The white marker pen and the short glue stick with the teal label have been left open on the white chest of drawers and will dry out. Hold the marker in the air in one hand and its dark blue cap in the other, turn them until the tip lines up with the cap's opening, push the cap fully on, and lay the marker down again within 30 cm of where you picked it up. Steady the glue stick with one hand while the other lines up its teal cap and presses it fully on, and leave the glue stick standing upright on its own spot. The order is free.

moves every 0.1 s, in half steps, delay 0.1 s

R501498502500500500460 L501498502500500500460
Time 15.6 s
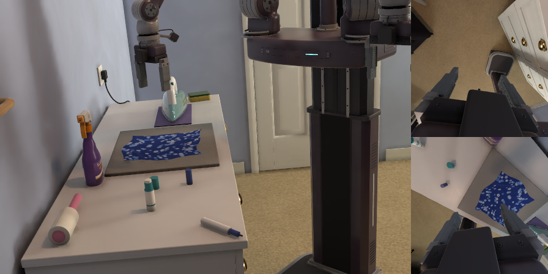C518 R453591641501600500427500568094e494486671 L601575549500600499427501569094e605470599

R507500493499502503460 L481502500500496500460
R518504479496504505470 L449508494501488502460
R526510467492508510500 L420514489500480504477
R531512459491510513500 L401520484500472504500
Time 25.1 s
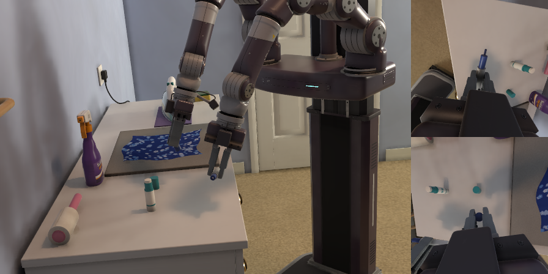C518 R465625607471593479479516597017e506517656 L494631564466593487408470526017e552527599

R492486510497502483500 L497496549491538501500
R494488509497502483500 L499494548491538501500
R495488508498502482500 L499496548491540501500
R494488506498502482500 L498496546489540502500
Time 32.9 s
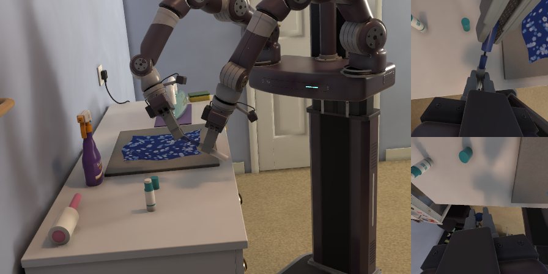C518 R472622610542586471503531595017e486524659 L488629606460591509521500598017e556527618

R515506498
R518506498
R520508497
R521508496
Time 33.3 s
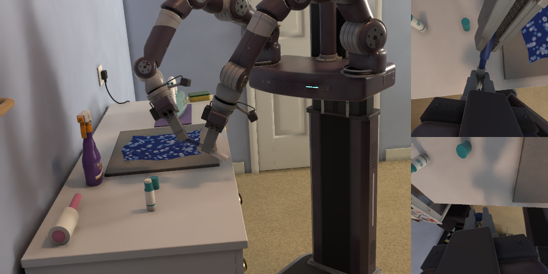C518 R475624609542586470503531595017e487524658 L488629606460591509521500598017e556527618

R522508498
R524508497
R524510497
R520506497
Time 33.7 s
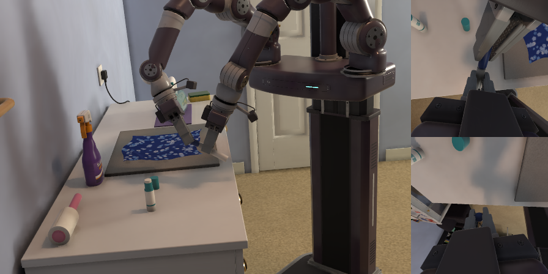C518 R479626608542586470503531595017e488524657 L489630606460591509521500598017e556527618

R517506497
hold
R509502499
R503498501
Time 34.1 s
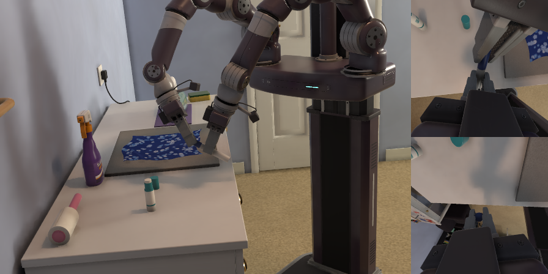C518 R480627608542586471503531595017e489524656 L489630606460591509521500598017e556527618

R498496501
R497494502
R495494503
R497494502
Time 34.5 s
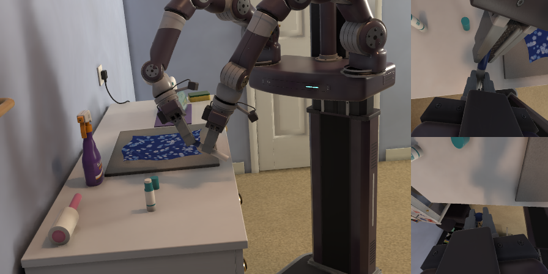C518 R479626608542586471503531595017e488524657 L488629606460591509522500598017e556527618

hold
hold
R501496502500500500537
hold
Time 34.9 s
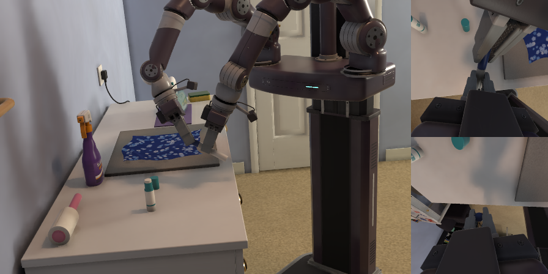C518 R479626608542586471503531595019e488524657 L488629606459591509522500598017e556527618

hold
hold
R498496501 L503498498
R475486506 L509504492502492499500
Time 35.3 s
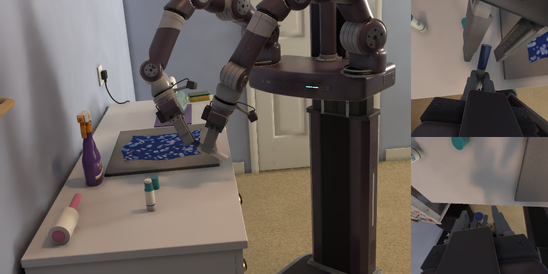C518 R478625609542586471503531595054e488524657 L488629606459591509521500598017e556527618

R450476510499500503500 L513508483504482495500
R441478511496492509500 L511508479506474491500
R444486509492484517500 L508508479505468490500
R455494504490480522500 L506508480505464490500
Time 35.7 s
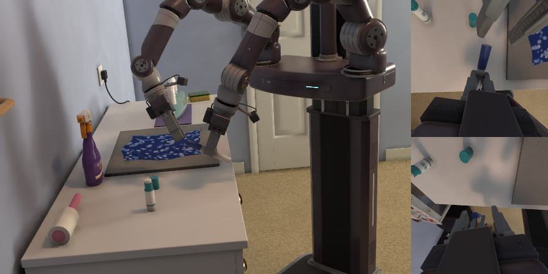C518 R468622610540587471498533594054e485524660 L490631602462592507507496600017e554526616

R468496501488478526500 L506506480507464489500
R476500499488476526500 L506506480507464489500
R478504499488476526500 L506506480507464489500
R482506497488476526500 L503506479505464490500
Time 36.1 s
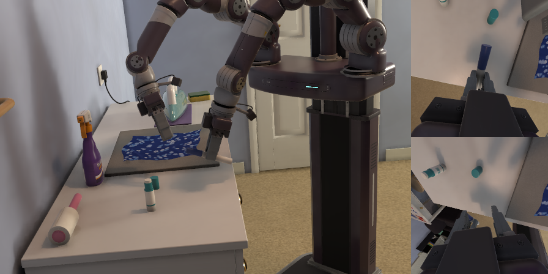C518 R461622610529590469476539589054e485523661 L491633598469595502481491598017e550526614

R485506498488478526500 L504506481505464490500
R486506497488476526500 L504506481505464490500
R486506497490476525500 L504506481507464489500
R488508496490478525500 L503508479508464490500
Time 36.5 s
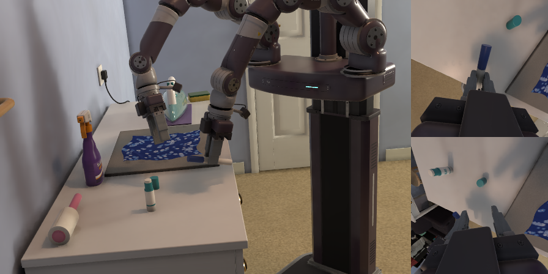C518 R457624610518592465454540580054e486522661 L491634594476597500456489589017e547528612

R491510496487478525500 L503508479508464490500
R491510494487478525500 L504508481505464490500
R491508494488476526500 L503508482505464490500
R494510494488476526500 L503510482505464490500
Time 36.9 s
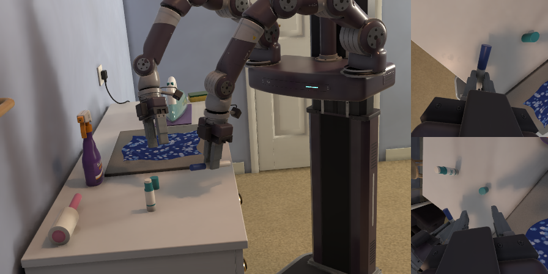C518 R454626608508591459435536567054e487522662 L491637589484599500433489573017e545532610

R493510493488476526500 L503510482508464490500
R493512493488476526500 L502510480508464490500
R493512493487478525500 L502512480508464490500
R496514493487478525500 L502516480505466490500
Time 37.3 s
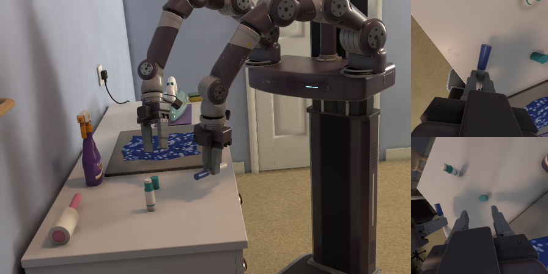C518 R452629607500588452419528551054e487524662 L491639585491600502415491553017e543538606

R496514493488476526500 L501516483505466490500
R496516493488476526500 L503520482505464490500
R496516490488476526500 L502524480506466491500
R497520488488476526500 L499534479506476494500
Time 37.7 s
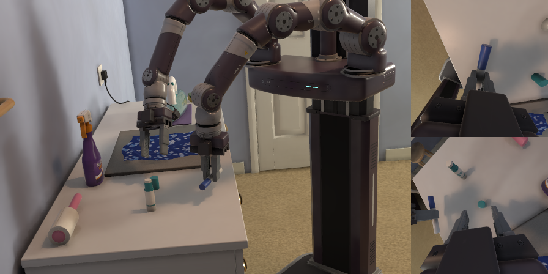C518 R451633605493582444408516535054e488530664 L491643581498600506404497529017e541546603

R499522487488478526500 L501542483502488496500
R498520489488482522500 L501536490500496500500
R500516493492484517500 L501520494
R502508496495490510500 L502506499
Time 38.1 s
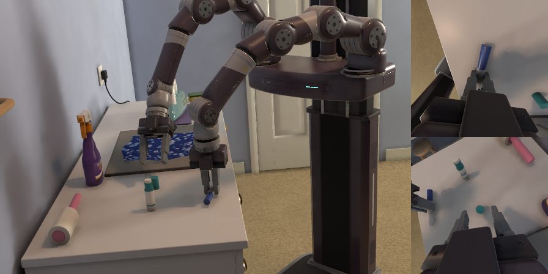C518 R450638603489576436402503520054e489538665 L491651578500600508402499521017e540554601

R503502498
hold
hold
L503498501500500500540
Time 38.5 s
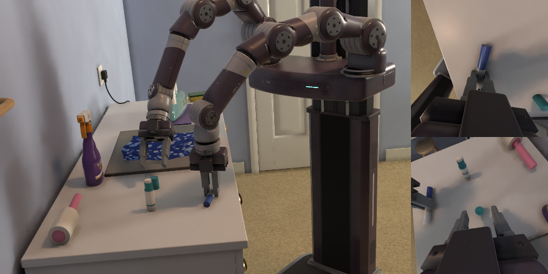C518 R450639602489575434401500517054e489539665 L490651578500600508402498521017e540555601

hold
L503498501
hold
L503494501
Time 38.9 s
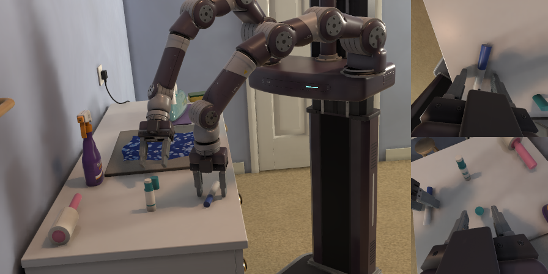C518 R450639602489575435401500517054e489539665 L491651578500600508402498521057e540555601

L501466497
L499438494501498502500
L495436492508488505500
L492452491515476509500
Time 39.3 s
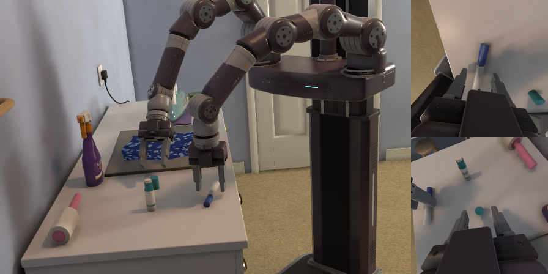C518 R450639602489575434401500517054e489539665 L490643577499600508402497519057e541548600

L491468489520470513500
L491478489521470515500
L489484490521470515500
L487486491520468516500
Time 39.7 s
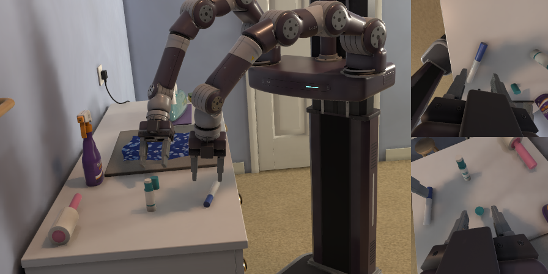C518 R450639602489575435401500517054e489539665 L488638575487597521401487498057e545546595

L489490490520468516500
L489492490522468517500
L489494490522470517500
L487494491520470516500
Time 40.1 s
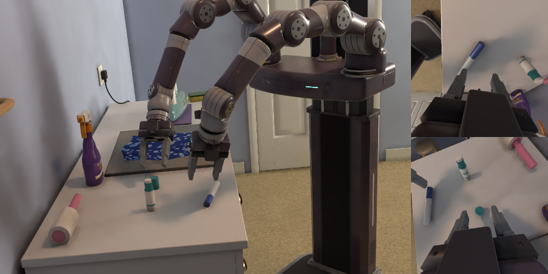C518 R450639602489575435401500517054e489539666 L485636573470591530406479472057e548547591

R501498502 L486496490520470516500
L486498490520468516500
L486498490521468515500
L486498490521470515500
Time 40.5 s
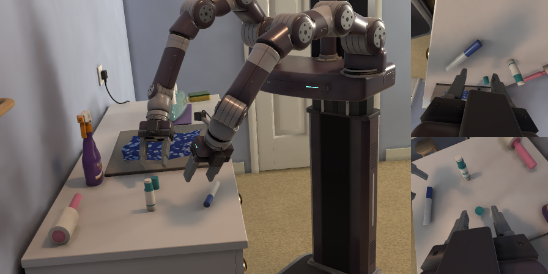C518 R450639602489575435401500517054e489539666 L482635570454582534418474449057e551549588

L485500488520470516500
L484500489520468516500
L484502489520468516500
L484502489520468516500
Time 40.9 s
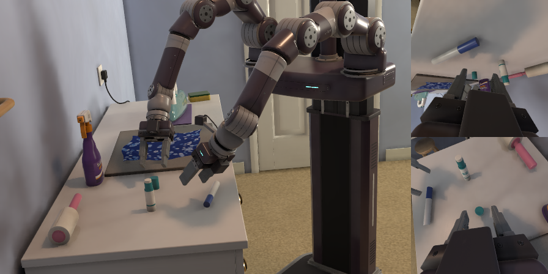C518 R450639602489575435401500517054e489539666 L478636568438571533434476429057e553552585

L484504489520470516500
L484504489520470516500
L482504490520468516500
L479504489520468516500
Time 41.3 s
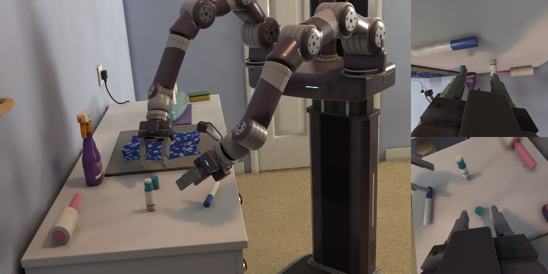C518 R450639602489575435401500517054e489539666 L474637565424559527454481413057e554557585

L478506490520468516500
L478508490520470516500
L476508492518470514500
L475508494517472513500
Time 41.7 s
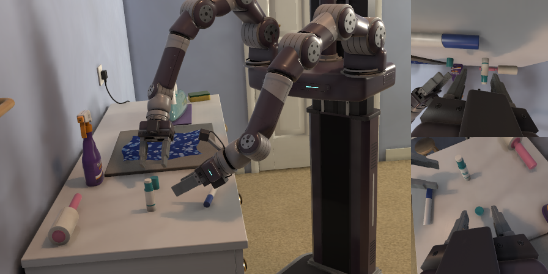C518 R450639602489575435401500517054e489539666 L469639562413547517476491403057e554563586

L476506496514478510500
L480506498511484510500
L487502501506490506500
L492500503502494503500
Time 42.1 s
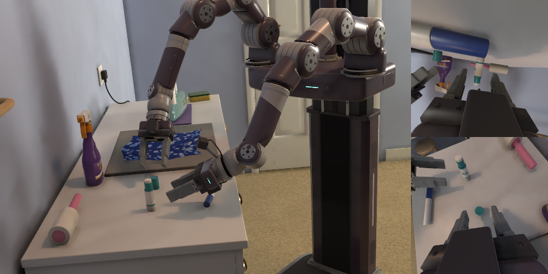C518 R450639602489575435401500517054e489539666 L464640561408539508491499400057e552568588

hold
R503498501
hold
hold
hold
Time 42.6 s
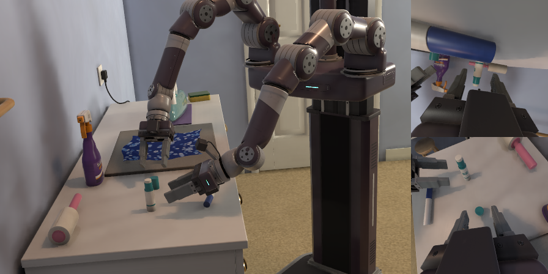C518 R450639602489575435401500517054e489539666 L463640562408538507493499400057e552568589

R504514491 L483504503
R504530483 L465512508
R503536482 L453518508
R500530486 L450518507
R501522490 L457516506
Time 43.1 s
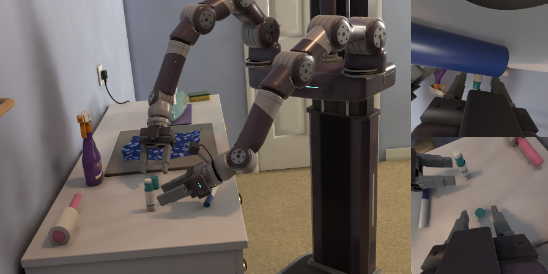C518 R450645599489575435401500517054e489546663 L455644562408539507492500400057e549577591

R503520493 L465512505
R503516493 L476506503
R501516494 L483504503
R501508497
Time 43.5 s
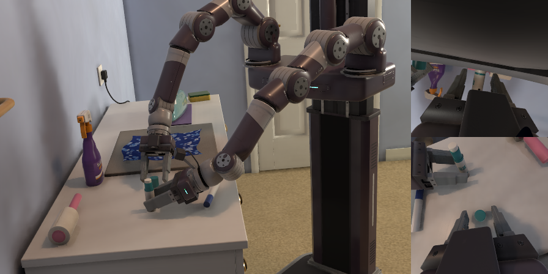C518 R450649597489575435401500517054e488550661 L448646563408539507492500400057e547586593

hold
L503496501
hold
hold
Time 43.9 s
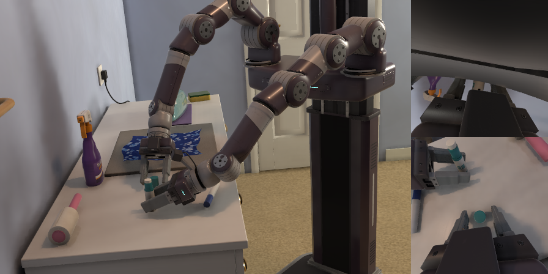C518 R450650597489575435401500517054e488550661 L447647563408538507493499400057e547587594

R502498499500500500460 L503496501501500502460
R503498501500500500460 L503498501501500502460
R503498501500500500464 L504498502500500500460
L504498502500500500474
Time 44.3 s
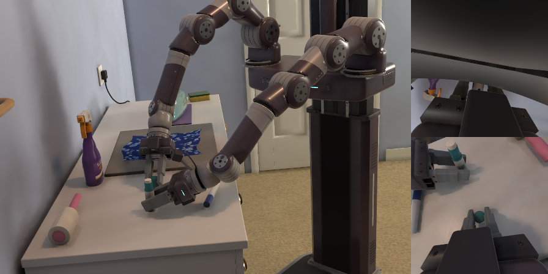C518 R450650597489575435401500517024e488550661 L447647563408538507493500400024e547587594

R503494501
R502468499
R502436496 L504498502
R504410483
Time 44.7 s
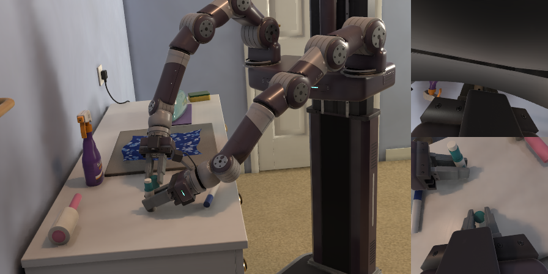C518 R450646596489575434401500517024e489545662 L447647563408538507493500400024e548587594

R505402471500498500500
R505404452500496500500
R505414436500496500500
R506432419500494500500
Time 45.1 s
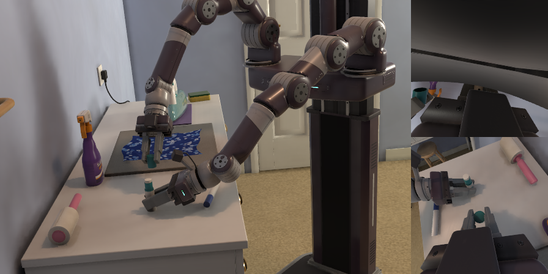C518 R450627589489575434401500516024e492532659 L447647563408538507493500400024e548588594

R505452407500494500500
R506480404500494500500
R505500410498496501500
R505518433498496501500
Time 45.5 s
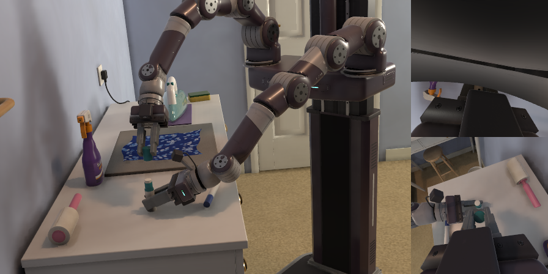C518 R451620570493576435401500511024e492535649 L447647563408538507493500400024e548587594

R504524457
R503522479498498501500
R503514493
R503506501
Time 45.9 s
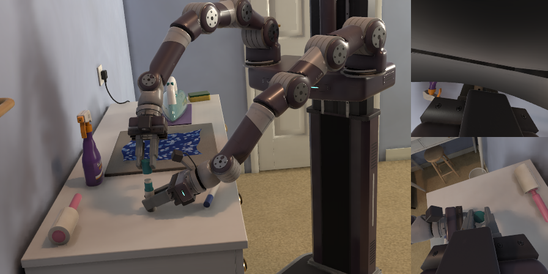C518 R452625562494575434400500510024e492542645 L447647563408538507493500400024e548587594

hold
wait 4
R502498503
hold
hold
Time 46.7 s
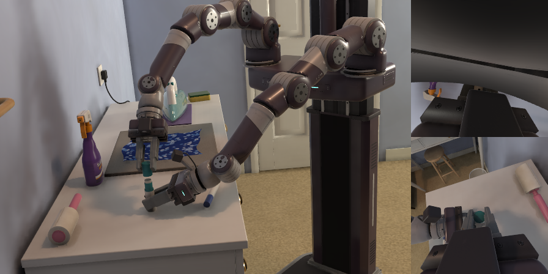C518 R452625562494575434400500510024e492542645 L447647563408538507493500400024e548587594

R501498502
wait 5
R501504502497500499500
R501512502
R501516502
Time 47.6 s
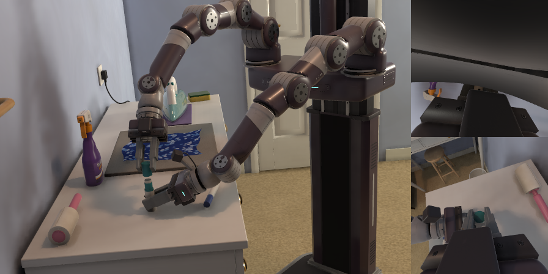C518 R451626562494574433400500510024e491544645 L447647563408538507493500400024e548587594

R501514502
R503512501
R503512501
R503514501
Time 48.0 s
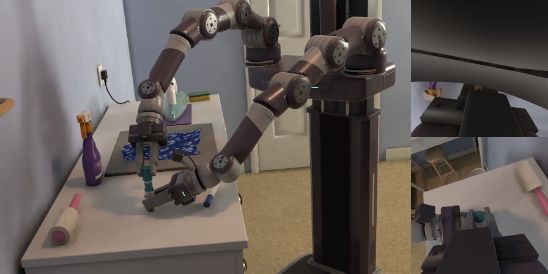C518 R451629562494574433400500510024e491546645 L447647563408538507493500400024e548587594

R501516502
R501518502
R501518502
R504518502
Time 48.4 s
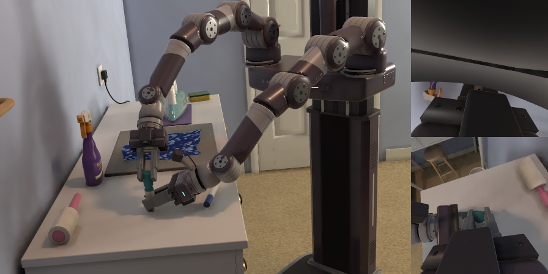C518 R451633561494574433400500510024e491550644 L447647563408538507493500400024e548587594

R504516502
R502514503
hold
R501508502
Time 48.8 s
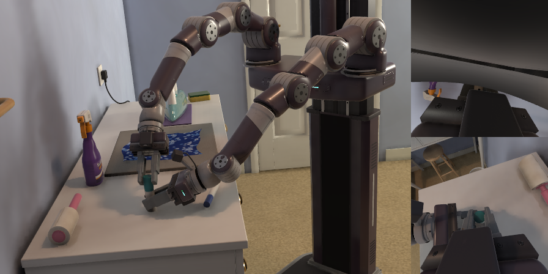C518 R451635562494574433400500510024e490551644 L447647563408538506493499400024e548588594

R503502501
R503498501
R503494501
R501492502
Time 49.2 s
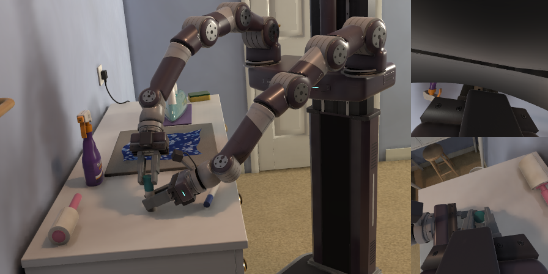C518 R451635562494574433400500510024e491550644 L447647563408538507493500400024e548587594

hold
hold
hold
R504494502500500500538 L505500504500500500539
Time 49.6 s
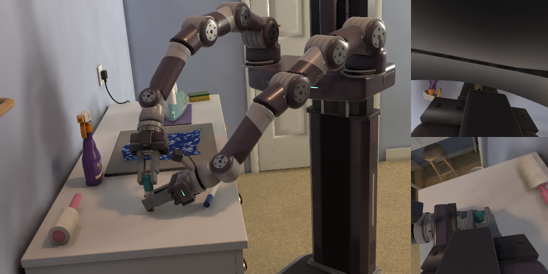C518 R451634562494574433400500510024e491550644 L447646563408538507493500400024e547587594

hold
hold
hold
hold
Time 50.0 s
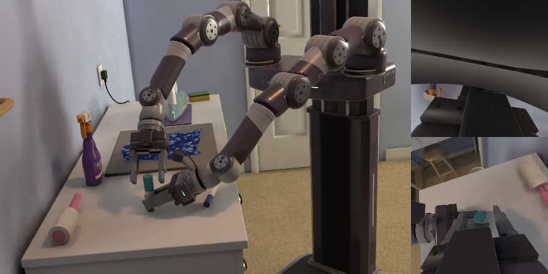C518 R451634561494574434400500510062e491550644 L447647563408538507493500400054e548588594

hold
R503492505 L506494501
R504470514 L526484500
R507444522 L549470500
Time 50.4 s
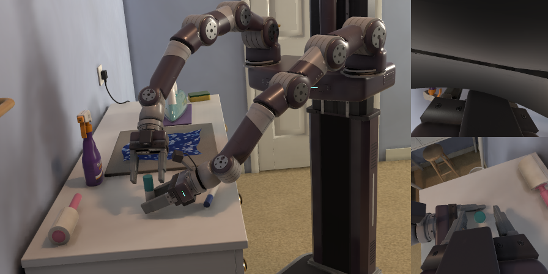C518 R451632562494574434400500510062e491547645 L449647563408538507493500400063e548584593

R512418530 L566450504
R515406535 L574442508
R517402539 L573434511
R516404537 L566434511
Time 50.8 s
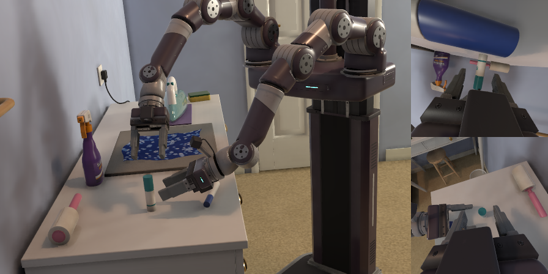C518 R454614569493574433401500510062e494530651 L463636564407537506493499400063e552563590

R515416531 L556442510
R510434524 L545456507
R507464515 L527474505
R504486507
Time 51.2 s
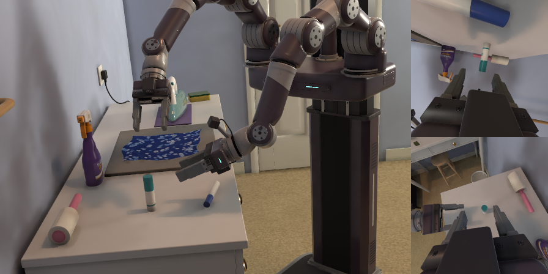C518 R456601574493574433400500510062e498519656 L473627565408538506493499400063e557551590

hold
L501498502500500500500
hold
hold
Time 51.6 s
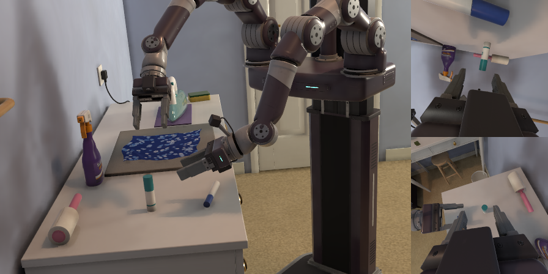C518 R456601574494574434400500510062e498519656 L473627565408538507493500400063e557550590

hold
hold
hold
hold
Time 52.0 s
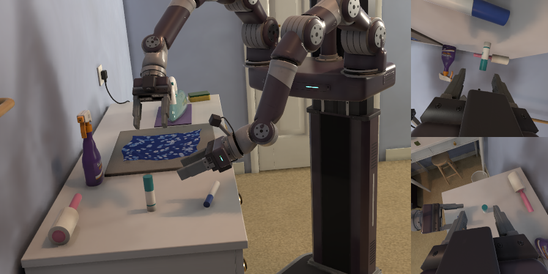C518 R456600574494574434400500510062e498519656 L473627565408538507493500400063e557550590

R501498502
hold
hold
hold
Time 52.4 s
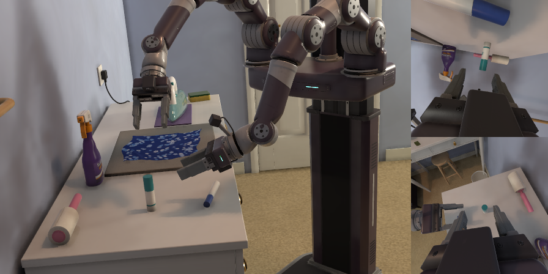C518 R456600574494574434400500510062e498519656 L473627565408538507493500400063e557550590

done
